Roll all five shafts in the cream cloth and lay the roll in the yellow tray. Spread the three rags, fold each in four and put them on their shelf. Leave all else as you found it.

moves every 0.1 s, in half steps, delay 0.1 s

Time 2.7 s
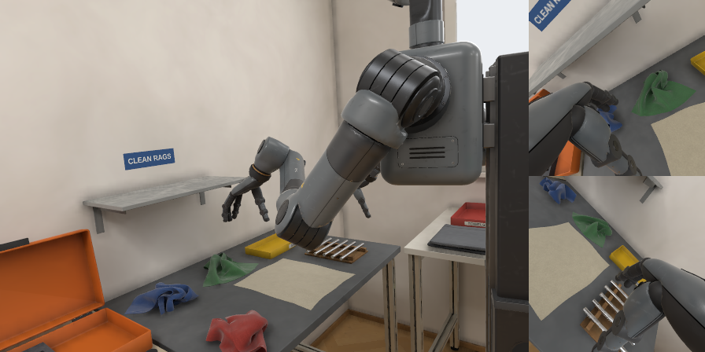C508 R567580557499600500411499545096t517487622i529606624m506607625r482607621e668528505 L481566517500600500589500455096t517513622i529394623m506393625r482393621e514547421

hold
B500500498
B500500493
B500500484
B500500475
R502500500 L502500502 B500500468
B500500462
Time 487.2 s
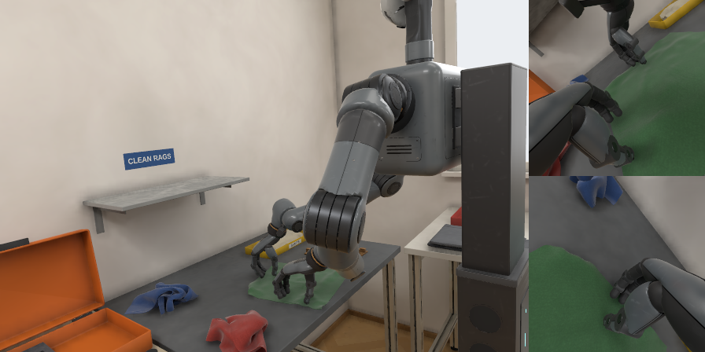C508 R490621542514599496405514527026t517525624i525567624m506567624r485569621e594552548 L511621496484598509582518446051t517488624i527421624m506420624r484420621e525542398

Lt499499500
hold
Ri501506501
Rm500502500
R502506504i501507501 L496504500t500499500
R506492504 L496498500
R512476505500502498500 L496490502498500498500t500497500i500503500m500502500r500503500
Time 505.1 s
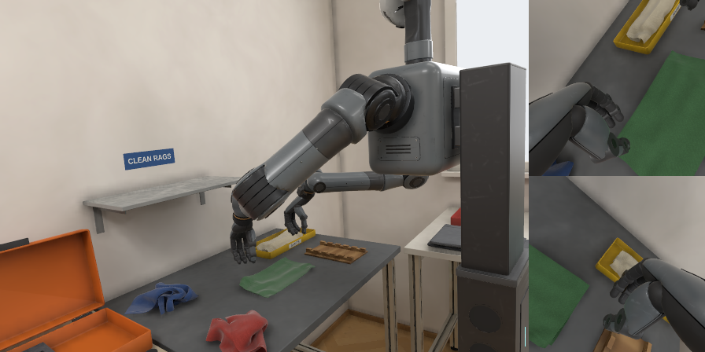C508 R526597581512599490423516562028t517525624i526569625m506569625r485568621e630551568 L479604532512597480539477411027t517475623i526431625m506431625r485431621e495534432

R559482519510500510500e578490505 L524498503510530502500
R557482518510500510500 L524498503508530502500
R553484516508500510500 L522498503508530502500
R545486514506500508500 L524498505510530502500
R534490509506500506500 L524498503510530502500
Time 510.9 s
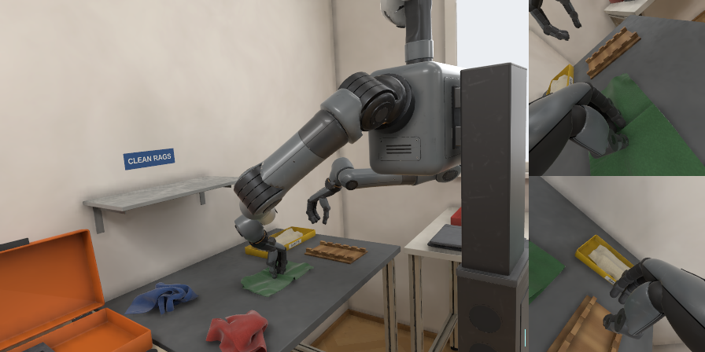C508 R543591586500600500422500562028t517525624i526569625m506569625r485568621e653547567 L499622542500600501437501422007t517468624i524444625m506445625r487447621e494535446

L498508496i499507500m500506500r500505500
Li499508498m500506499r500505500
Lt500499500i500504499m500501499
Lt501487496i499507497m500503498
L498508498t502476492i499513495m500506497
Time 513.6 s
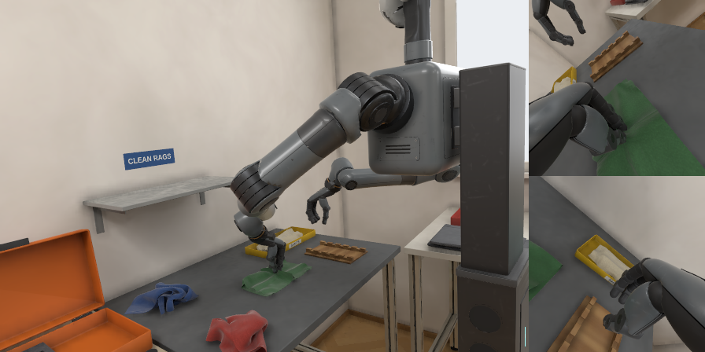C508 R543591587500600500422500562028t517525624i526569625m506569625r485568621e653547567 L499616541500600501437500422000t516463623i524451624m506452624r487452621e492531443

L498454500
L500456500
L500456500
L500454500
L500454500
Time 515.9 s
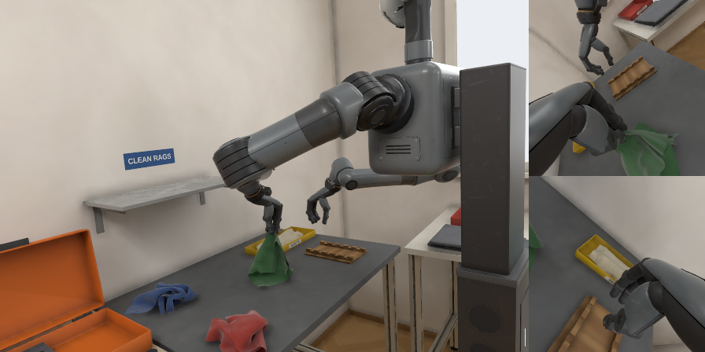C508 R543591586500600500422500562028t517525624i526569625m506569625r485568621e653547567 L499585542500600500438500422000t516463623i524451624m506452624r487452621e485519438

L475522521500492500500
L467528527500490500500
L461536530500486500500
L457540532500484500500
L457542534500482500500
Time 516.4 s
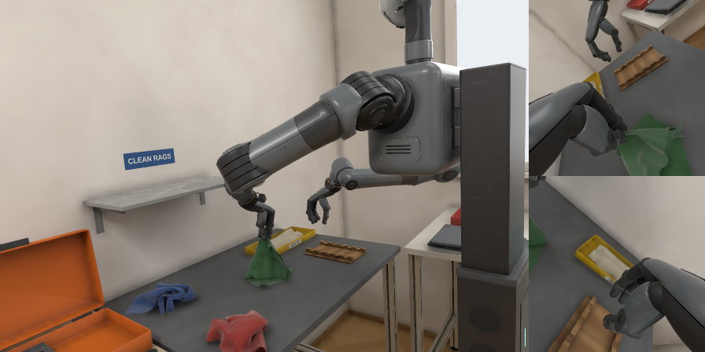C508 R543591587500600500422500562028t517525624i526569625m506569625r485568621e653547567 L490593548501600499446500416000t516463623i524451624m506452624r487452621e487523446

L457544534500480500500
L457546534502478502500
L457546532502476502500
L459546532500476502500
L459546530500476502500
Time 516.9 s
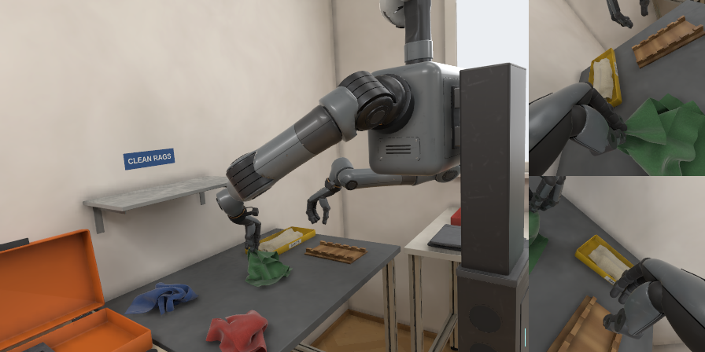C508 R543591586500600500422500562028t517525624i526569625m506569625r485568621e653547567 L478605557501600499463500407000t516463623i524451624m506452624r487452621e491529457

L465540527502480502500
L471532523502484500500
L477522517500488500500
L486516511500490502500
L492508506
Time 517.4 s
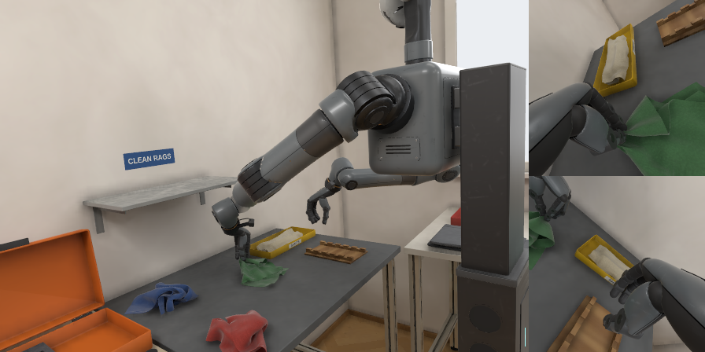C508 R543591587500600500422500562028t517525624i526569625m506569625r485568621e653547567 L470614564501600500478500402000t515462623i524451624m506452624r487452621e496532466

hold
hold
hold
R489508488500500496500
R473516475500500492500
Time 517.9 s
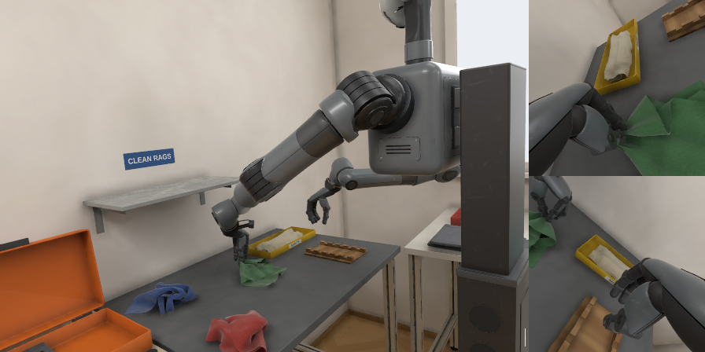C508 R542592586501600500422501562028t517525624i526569625m506569625r485568621e652548567 L469615564500600500480500402000t515462623i524451624m506452624r487452621e496532467

R458522460501500488500
R446528450499500484500
R442532446499500482500
R442532444501500482500
R444532444501498482500e412508488
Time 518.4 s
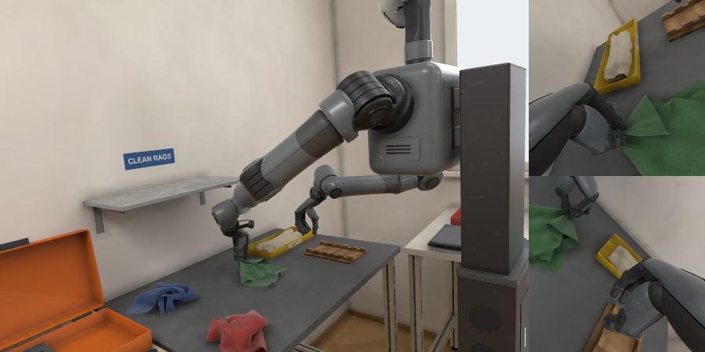C508 R529600572516599500423512562028t517525624i526569625m506569625r485568621e631554564 L469615564500600500480500402000t515462623i524451624m506452624r487452621e496532466

R444532446499498482500
R444536448499498484500
R446540450501498486500
R452550458500498490500
R461556470500500494500
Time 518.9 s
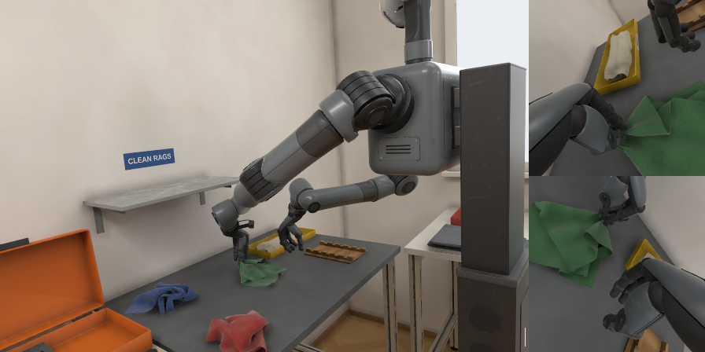C508 R515611559531595500424524561028t517525624i526569625m506569625r485568621e609554557 L469615564500600500480500402000t515462623i524451624m506452624r487452621e496532466

R475550483
R484536491 L502500500
R494518496
hold
hold
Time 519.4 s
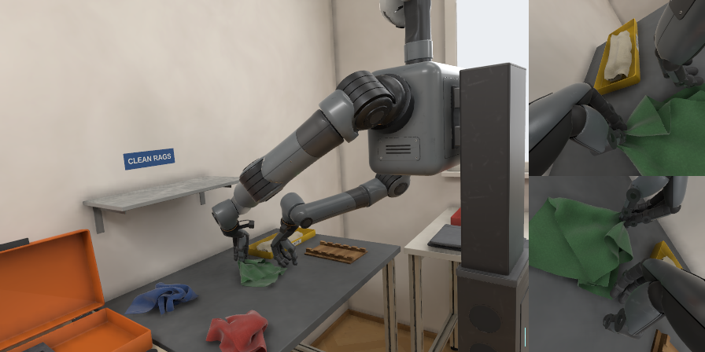C508 R511619556531595500425525561028t517525624i526569625m506569625r485568621e603554553 L469615564500600500480500402000t515462623i524451624m506452624r487452621e496532466

R500500500
R500502500
R500504500
R502508500
R502508500
R502506500
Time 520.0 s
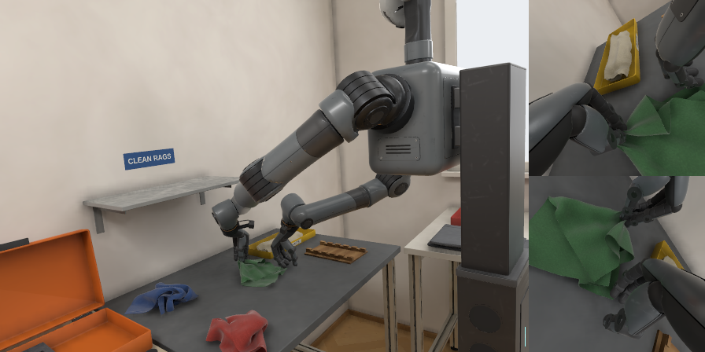C508 R511620556531595500425525561028t517525624i525569625m506569625r485568621e603554553 L469615564500600500480500402000t515462623i524451624m506452624r487452621e496532466

hold
R504506500
hold
hold
R502504500
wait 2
R508504504
R515504513i500502501
R523502519
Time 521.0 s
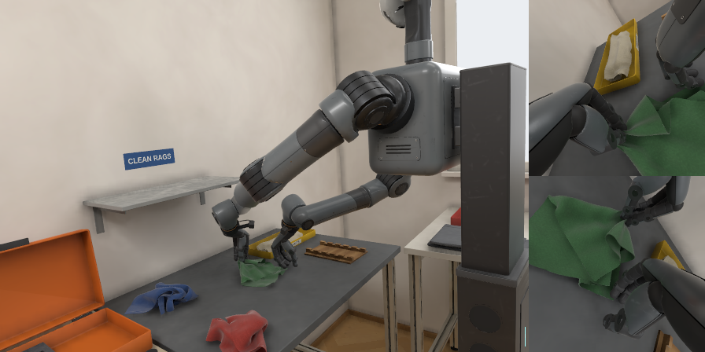C508 R511620556531595500425524561027t517525624i525567624m506569625r485568621e605554554 L469615564500600500480500402000t515462623i524451624m506452624r487452621e496532466

R525502523
R525502525
R525500525
R525500523i500502500
R525500523i500502500
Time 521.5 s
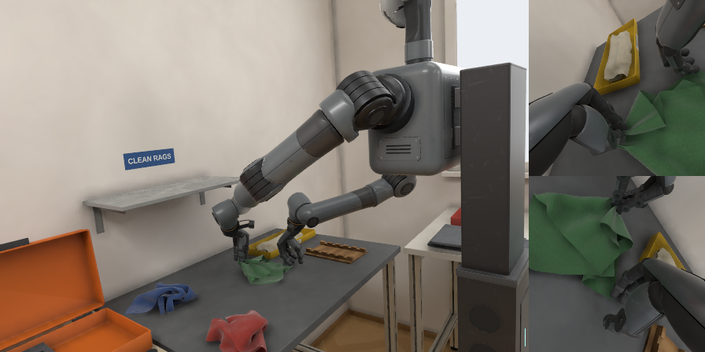C508 R517620562531595500425524561028t517525624i525569625m506569625r485568621e611555557 L469615564500600500480500402000t515462623i524451624m506452624r487452621e496532466

R525498523
R523498523
R523500523i500499500
R521504521
R515504513
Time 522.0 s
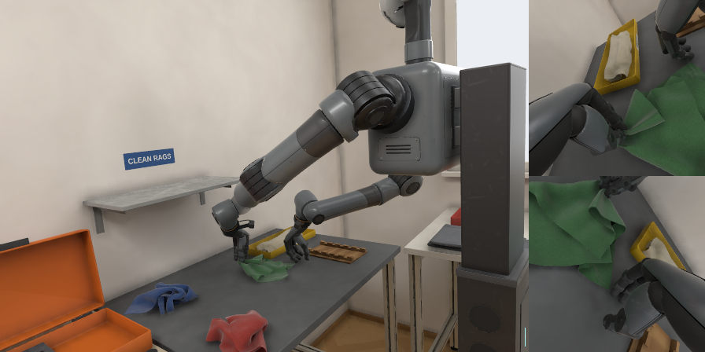C508 R524620569531595500425524561028t517525624i526569625m506569625r485568621e618555560 L469615564500600500480500402000t515462623i524451624m506452624r487452621e496532466

R508502506
hold
hold
hold
R500496498500494500500 Lt505474488i499516492m500507496r500498500
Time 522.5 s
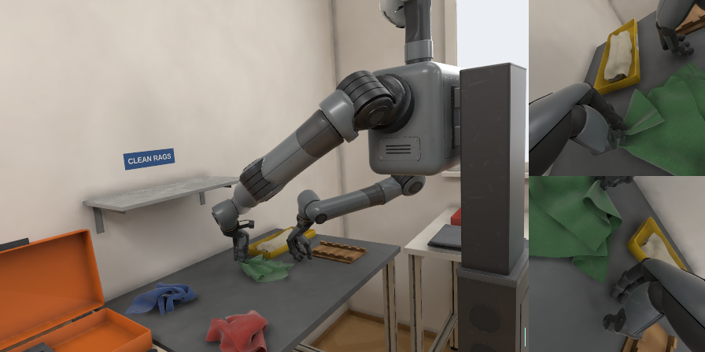C508 R525620570531595500425524561028t517524624i525568625m506569625r485568621e619555560 L469615564500600500480500402000t515462623i524451624m506452624r487452621e496532466

R498488498500490500500i500501500 Lt503489495i500500499m500496499r499492500
R494482498500486500500 L500498500t502506500i501487500m500484500r498480502
R492478498498482500500 L500496500t501513501i502483501m500487500r499486500
R492480498498478500500 L500494500t501516502i502483500m500486500
R492484498500476502500 L500492500t500509501i501491500m500492501r500495499
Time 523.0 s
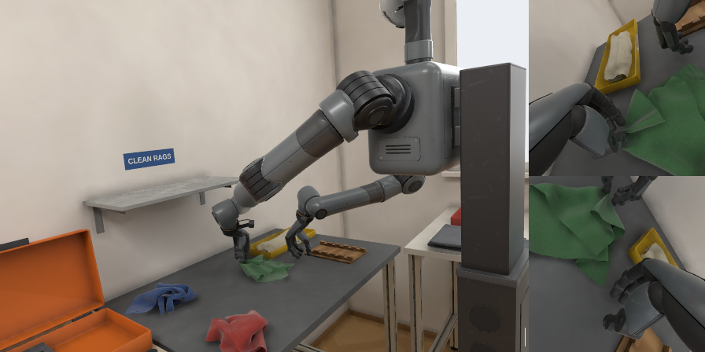C508 R524615570530595505415525547028t517524624i526569625m506569625r485568621e619554563 L469614564500600500480500402024t517474623i525432625m506434624r486436621e495532466

R492492498498474502500 L502484496500496500500
R490496500498474502500 L506474492500492500500e481488471
R492498500498476504500 L509468486500488500500i500501500
R492498498498476504500 L511464482500484500500
R492498500498474504500 L519472479500478500500
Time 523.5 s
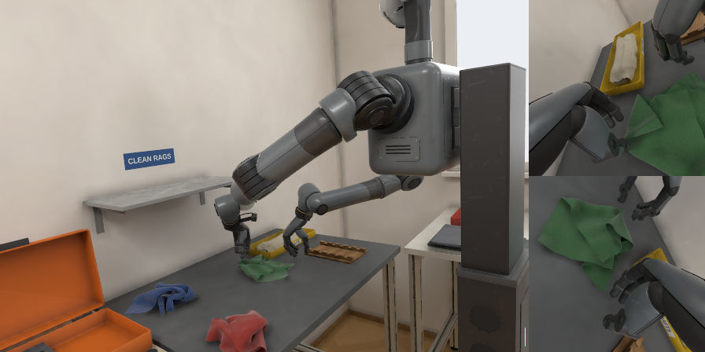C508 R521615569526596510407523527028t517524624i526569625m506569625r485568621e621551566 L471607561500600500489500401028t517475623i525431625m506431625r485432621e491529458

R492498502498474504500 L523480479500474498500
R492498502498476502500 L527492479500472498500
R492498502498476502500 L527498479500470500500
R492500500496474504500 L527500477500468500500
R490500500496474504500 L527498479500468500500
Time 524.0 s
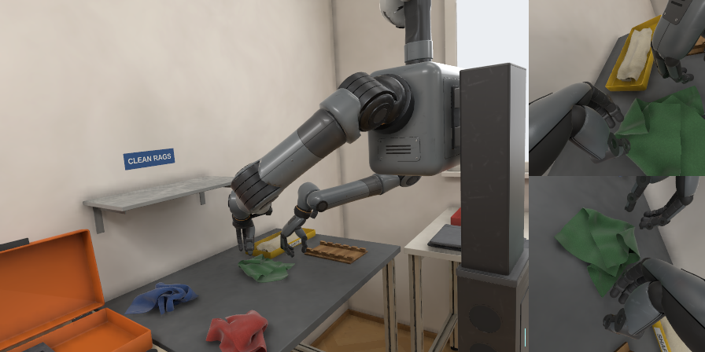C508 R519614570521597514402521503028t517524624i526569625m506569625r485568621e621549570 L478605555500600500516500401027t517475623i525432625m506431625r485432621e494534445

R492498500498476504500 L529500479500470500500
R492498500498476502500e495482520 L529500479500470500500
R492498500498474502500 L527500477500468500500
R492500502498476504500 L527500479500468500500
R494512500498482502500 L527500479500470500500
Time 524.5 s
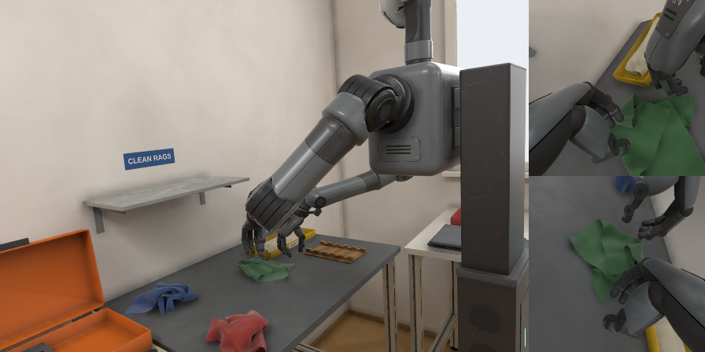C508 R516614570515598517404518479028t517524624i526569625m506569625r485568621e619544575 L486605550500600500544500410027t517475623i525432625m506431625r485432621e502544438

R494520498498486502500 L527502477498470500500
R494524498 L527504477498470500500e528522489
R498522498500498500500 L529508479500470500500e528522491
R500514498 L531518481500472500500
L533528483500474500500
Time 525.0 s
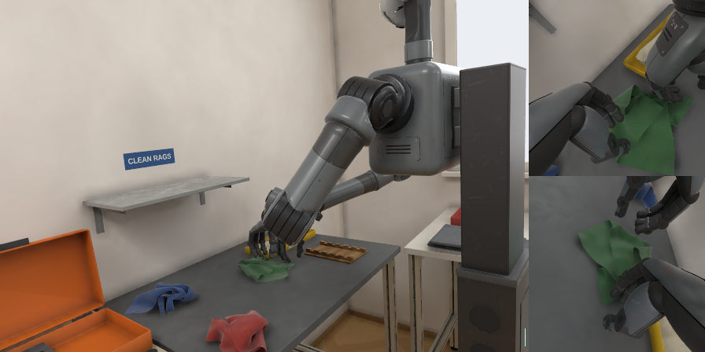C508 R515620569513598517405517473028t517524624i526569625m506569625r485568621e617545574 L494608543500600500570500428027t517475623i525432625m506431625r485431621e510550435

L531536485500478500500
L527538487500484500500
L520530491500488500500
L514520495500492500500
L506512496
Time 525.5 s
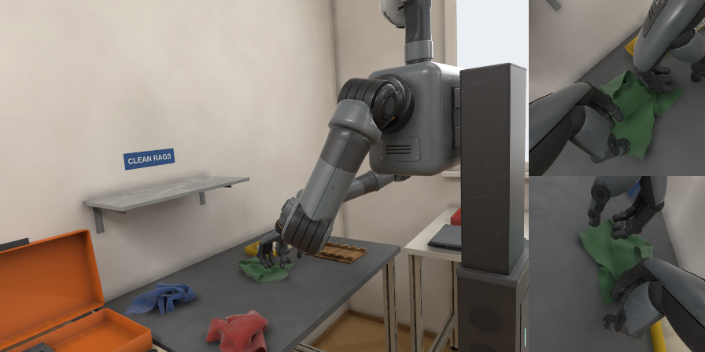C508 R515620569513598517405517473028t517524624i526569625m506569625r485568621e617545574 L500615541500600501578500437027t517475623i525432625m506431625r485431621e518556435

hold
hold
hold
L500512500
R500502498 L498524502500500502500
L498528502
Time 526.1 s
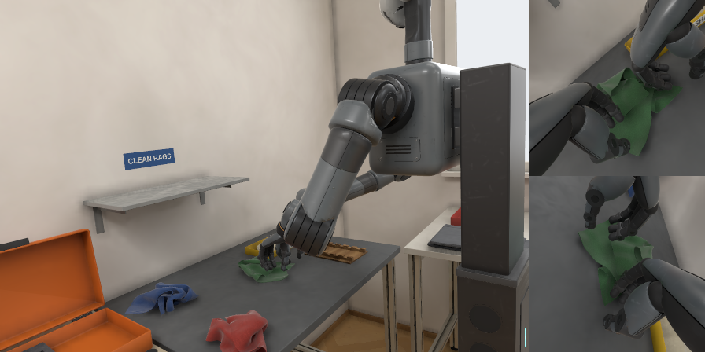C508 R515620569513598517405517473028t517524624i526569625m506569625r485568621e617545574 L500617541500600501578500437027t517475623i525432625m506431625r485431621e519556435

L498524502
hold
L500504500
hold
hold
R500502500 L500500500
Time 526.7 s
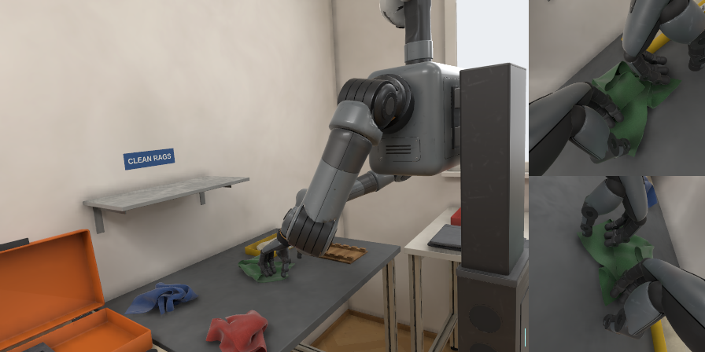C508 R515620569513598517405517473028t517524624i526569625m506569625r485568621e617545574 L499622541499600500578501437027t517475623i525432625m506431625r485432621e520557436

R502508500 L500506500
R502512500 L500514500
R502512502 L500514500
R504514502 L500512498
hold
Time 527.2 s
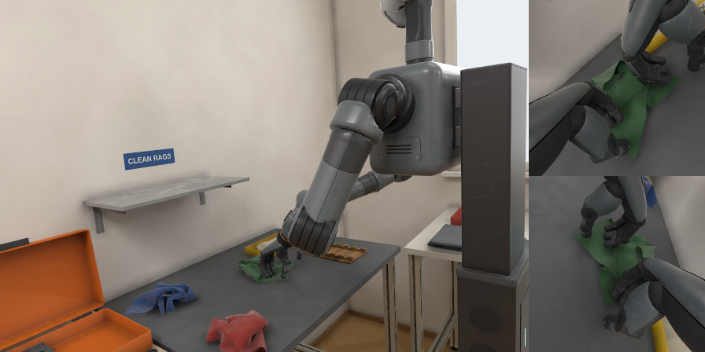C508 R515621569512598517405516473027t517524624i525567624m506569625r485568621e617545573 L499623541499600501578502437027t517475623i525432625m506431625r485432621e520557437

Li500499500
hold
Ri500503501
Ri500504501
Lt500499501
Ri500504501
Ri500505502
Lt501500500
L498512498m500500499
Ri501506501 L498510500498500500500
hold
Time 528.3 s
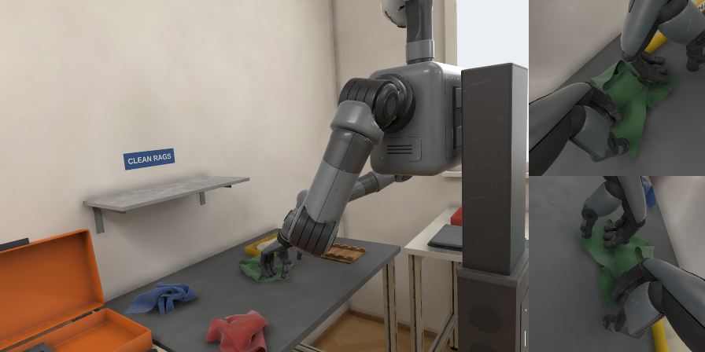C508 R515621569512598516405516473027t517524624i525567625m506569625r485568621e617545573 L500623541499600501578501437027t516474624i526431625m506431624r485432621e520557437

Lt501497500i500503500m500502500r500503500
Ri501507501 L498510498t501495500i500505500m500504501r500505500
Lt501494500r500505500
Lt501494500i499505500m500505500r500505500
Lt500494500i500505500m500505500r500505500
